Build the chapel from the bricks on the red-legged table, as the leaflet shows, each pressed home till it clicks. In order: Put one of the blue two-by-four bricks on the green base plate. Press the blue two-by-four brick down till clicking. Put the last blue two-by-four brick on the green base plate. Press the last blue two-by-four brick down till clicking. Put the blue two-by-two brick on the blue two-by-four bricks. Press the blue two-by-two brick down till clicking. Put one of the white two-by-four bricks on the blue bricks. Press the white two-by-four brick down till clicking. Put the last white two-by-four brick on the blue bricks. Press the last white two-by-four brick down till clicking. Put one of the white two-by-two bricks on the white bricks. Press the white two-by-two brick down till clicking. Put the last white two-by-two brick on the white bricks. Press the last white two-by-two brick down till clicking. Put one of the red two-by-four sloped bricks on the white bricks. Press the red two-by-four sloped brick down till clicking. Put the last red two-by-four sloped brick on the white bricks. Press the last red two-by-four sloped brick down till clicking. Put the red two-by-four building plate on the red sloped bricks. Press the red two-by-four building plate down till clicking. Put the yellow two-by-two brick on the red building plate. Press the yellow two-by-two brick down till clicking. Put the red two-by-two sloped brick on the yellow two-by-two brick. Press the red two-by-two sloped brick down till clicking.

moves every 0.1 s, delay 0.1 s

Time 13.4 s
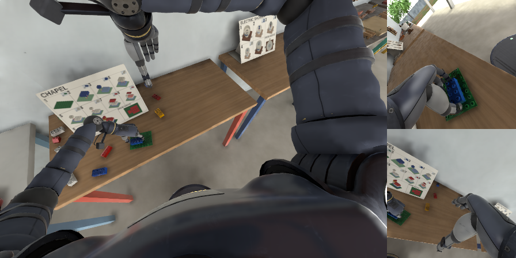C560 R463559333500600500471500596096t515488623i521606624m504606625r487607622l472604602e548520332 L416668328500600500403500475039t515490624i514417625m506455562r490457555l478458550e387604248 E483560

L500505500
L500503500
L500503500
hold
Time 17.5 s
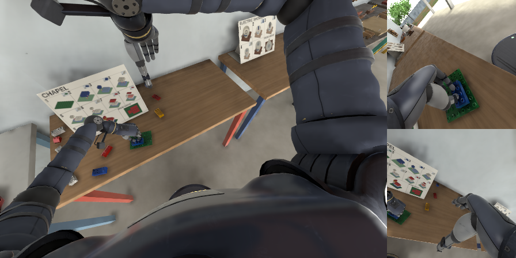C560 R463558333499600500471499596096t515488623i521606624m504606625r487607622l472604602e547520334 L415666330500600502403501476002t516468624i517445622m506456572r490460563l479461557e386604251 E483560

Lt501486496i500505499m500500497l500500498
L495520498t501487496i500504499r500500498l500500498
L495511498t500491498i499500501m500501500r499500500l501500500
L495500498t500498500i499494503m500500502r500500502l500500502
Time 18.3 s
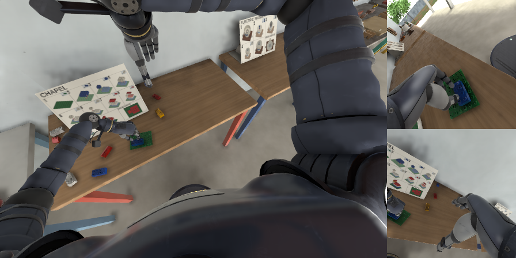C560 R463559333500600500471500596096t515488623i521606624m504606625r487607622l472604602e548519332 L415660327500600500403500474009t515471624i516435625m506457573r490460563l479460557e385602247 E483560

L493498491500484500500t500511500i500489500r500500502
L491499492500482500500t500519500i500482500l500501501e489496477
L492499492500482500500t500525500i500476500
L493499491500482500500t500519500i500482500
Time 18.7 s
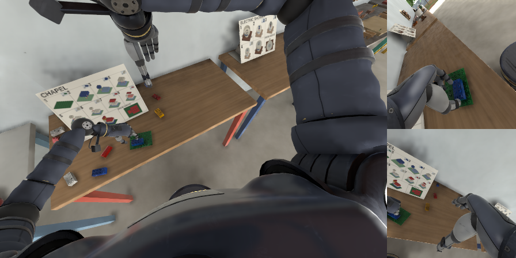C560 R463559333500600500471500596096t515488623i521606624m504606625r487607622l472604602e548519332 L412659324500600500413500451032t515485625i515420625m506456574r490460565l479461559e381601239 E483560

L493499491500482500500t500511500
L493499491501482500500
L493500491501482500500i500499500
L493500492500481500500
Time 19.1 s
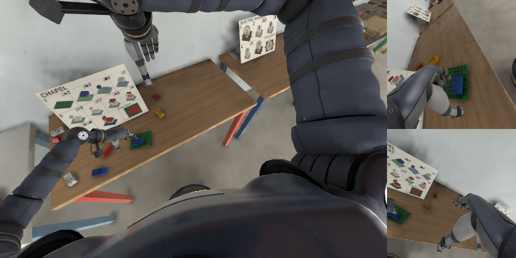C560 R463558333500600500471500596096t515488623i521606624m504606625r487607622l472604602e548520332 L408659320500600500432500426054t515501625i515406625m506456575r490460566l478461560e377599226 E483560

L493500492500481500500
L494500492500482500500
L494500492500482500500
L493500491500482500500
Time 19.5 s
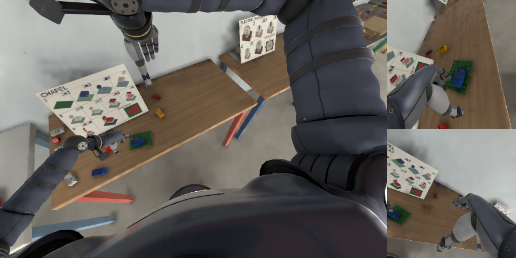C560 R463559333500600500471500596096t515488623i521606624m504606625r487607622l472604602e548520332 L405658316500600500456500410054t515501625i515406625m506456575r490460566l478461560e376598219 E483560

L492500491500482500500
L492501491500482500500
L493501491500481500500
L493500492500481500500
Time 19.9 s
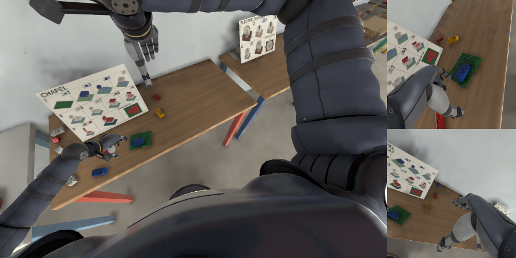C560 R463559333500600500471500596096t515488623i521606624m504606625r487607622l472604602e548520332 L402659313500600500479500402054t515501625i515406625m506456575r490460566l478461560e377598213 E483560

L492500492500482500500
L492501491500482501500
L493501490500482501500
L492500491500482500500
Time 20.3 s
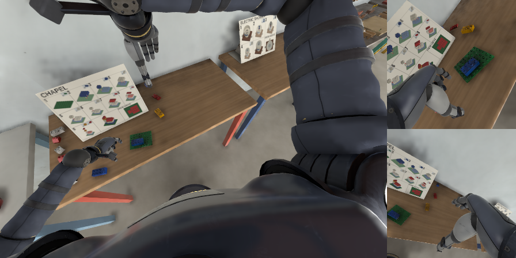C560 R463559333500600500471500596096t515488623i521606624m504606625r487607622l472604602e548520332 L398659308500600501510501401054t515501625i515406625m506456575r490460566l478461560e382603206 E483560

L492500491500481500500
L492501491499481500500
R500500500 L492501491499482500500
L492501491500482501500
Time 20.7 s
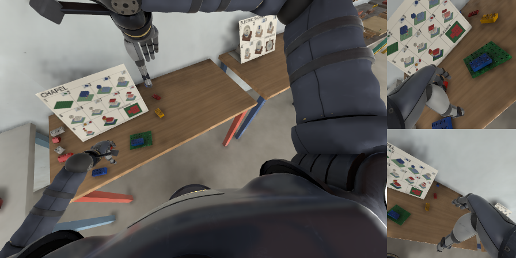C560 R463559333500600500471500596096t515488623i521606624m504606625r487607622l472604602e548520332 L395659305500600500535500406054t515501625i515406625m506456575r490460566l478461560e386606203 E483560

L491501491500482501500
L491501491500482500500
L492501491500482500500
L492501492500482500500
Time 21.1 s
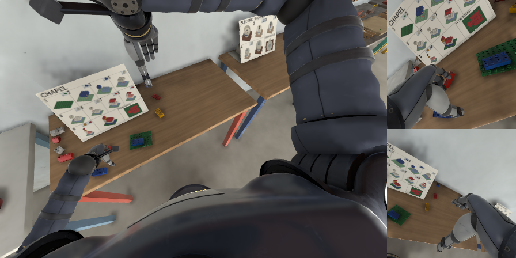C560 R463559333500600500471500596096t515488623i521606624m504606625r487607622l472604602e548520332 L391659300500600501562500422054t515501625i515406625m506456575r490460566l478461560e395613200 E483560

L492501492499482500500
L491501492499482501500
L491501492500482501500
L491501492500482500500
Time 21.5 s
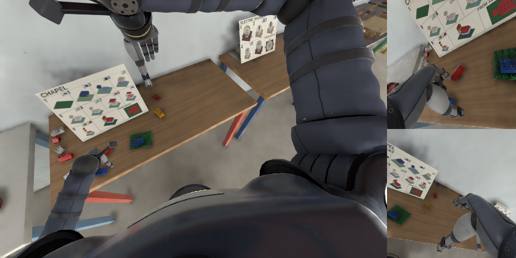C560 R463559333500600500471500596096t515488623i521606624m504606625r487607622l472604602e548520332 L387660297500600500579500439054t515501625i515406625m506456575r490460566l478461560e400616200 E483560

L492501492500482500500
L492500492500481501500
L491500492499481501500e510507509
L492501493499482500500
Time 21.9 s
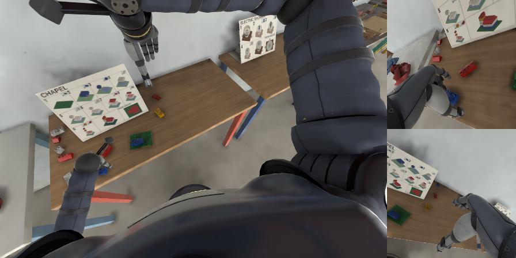C560 R463559333500600500471500596096t515488623i521606624m504606625r487607622l472604602e548520332 L383660293500600500594500467054t515501625i515406625m506456575r490460566l478461560e407621204 E483560

L492501493500482500500
L492501492500482500500
L493501492500482500500
L494501493500482500500
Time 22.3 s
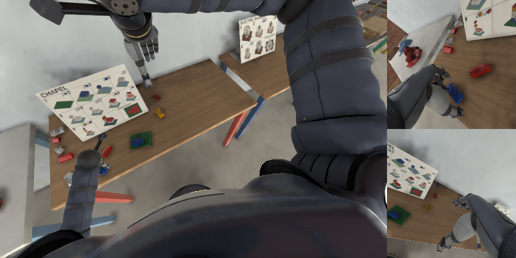C560 R463559333500600500471500596096t515488623i521606624m504606625r487607622l472604602e548520332 L380661290500600500600500494054t515501625i515406625m506456575r490460566l478461560e412624208 E483560

L493500493500482500500
L493500493499482500500
L495501495499486500500
L497501497500491501500
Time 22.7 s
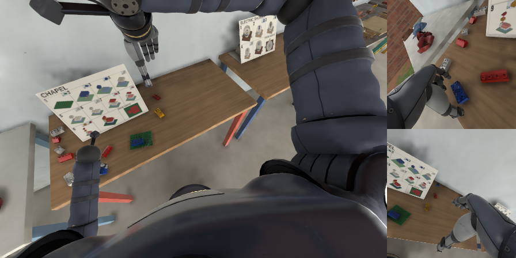C560 R463559333500600500471500596096t515488623i521606624m504606625r487607622l472604602e548520332 L377661287500600500598500519054t515501625i515406625m506456575r490460566l478461560e416626213 E483560

L499500498500495501500
Le497499501
hold
hold
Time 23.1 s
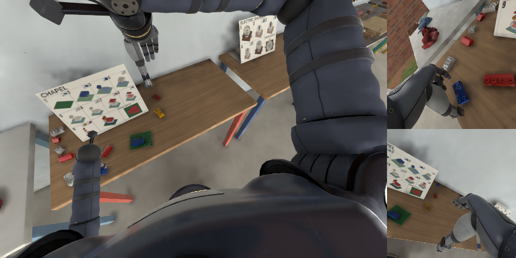C560 R463559333500600500471500596096t515488623i521606624m504606625r487607622l472604602e548520332 L377661286499600500597501524054t515501625i515406625m506456575r490460566l478461560e416626214 E483560

L497506499500501499500
L494512498
L495515498
L498516500
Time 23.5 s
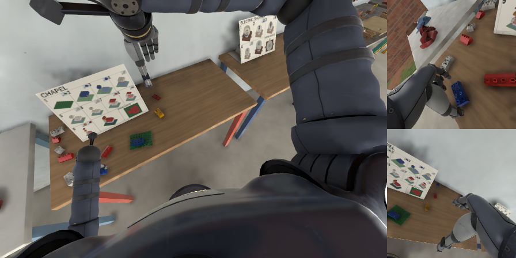C560 R463559333500600500471500596096t515488623i521606624m504606625r487607622l472604602e548520332 L375664286500600500597500523054t515501625i515406625m506456575r490460566l478461560e416626213 E483560

L501515500
L501513500
L500509500
L500505499
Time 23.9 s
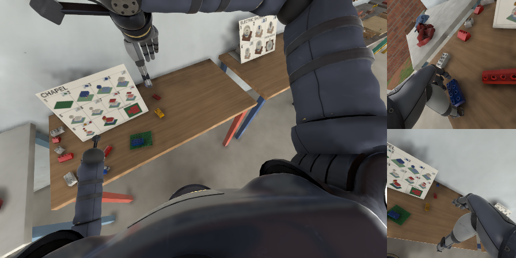C560 R463559333500600500471500596096t515488623i521606624m504606625r487607622l472604602e548520332 L375671286500600500597500523054t515501625i515406625m506456575r490460566l478461560e418627212 E483560

hold
hold
Lt500497500i500504500
Lt500489500i500512500
Lt500489500i500512500
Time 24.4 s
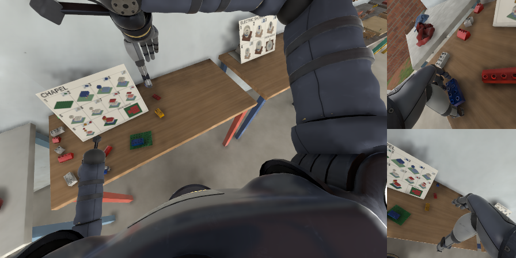C560 R463559333500600500471500596096t515488623i521606624m504606625r487607622l472604602e548520332 L375671286500600500597500523053t515500625i515407625m506456575r490460566l478461560e418627212 E483560

Lt500490500i500505500
Lt500502500
Lt500496500i500507500m500500499l501499499
Lt500490499i501515499m500500497r500500498l501500497
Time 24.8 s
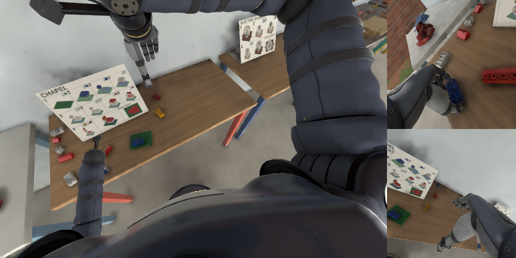C560 R463559333500600500471500596096t515488623i521606624m504606625r487607622l472604602e548520332 L375671286500600500597500523041t515492625i515415625m506456575r490460566l478461560e418627212 E483560

Lt501483499i502518498r500500497l501500497
Lt501483499i501516498m500500497r500500497l501500497
Lt501481498i501518498m500500497r500500497l501500497
Lm500500497r500500497
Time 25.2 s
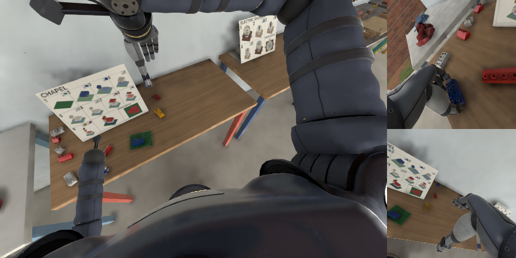C560 R463559333500600500471500596096t515488623i521606624m504606625r487607622l472604602e548520332 L375671286500600500597500523039t515492625i516418625m506456571r490460563l479461557e418627212 E483560

Lt501481498m500500497r500500497l500500498
Lm500500497r500500497l500500498
L500499500
L500494500m500500497r500499498l500499498
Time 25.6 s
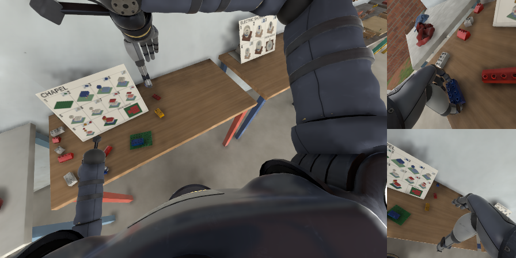C560 R463559333500600500471500596096t515488623i521606624m504606625r487607622l472604602e548520332 L375671286500600500597500523039t515491624i515418625m507456567r491461559l479461553e418627212 E483560

L502488502
L509482511500501500500m500500497r499499499
L517478521
L523481530500501500500m500499498r499499499l500499499e502502529
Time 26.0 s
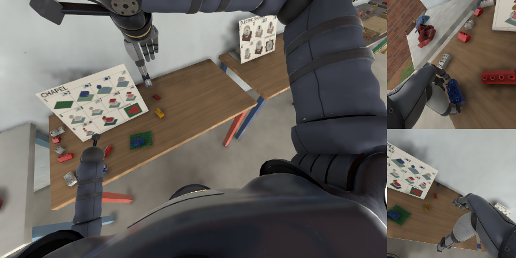C560 R463559333500600500471500596096t515488623i521606624m504606625r487607622l472604602e548520332 L377667288500600500597500522039t515491624i515418625m507456564r491460557l479460552e418627214 E483560

L526487535
L527492538500501500500
L528494539r500498499l500499500
L528496538
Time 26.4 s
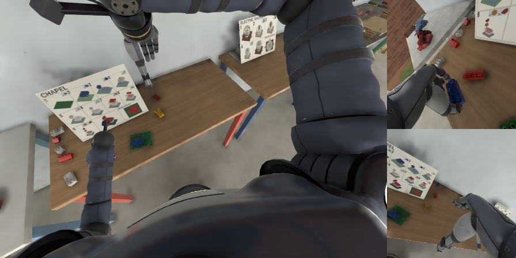C560 R463559333500600500471500596096t515488623i521606624m504606625r487607622l472604602e548520332 L389660305500600500598500521039t515491624i515418625m507455562r490459557l478459551e422628233 E483560

L528498539
L528498539500499500500
L528498538500498500500
L529501537e516489536
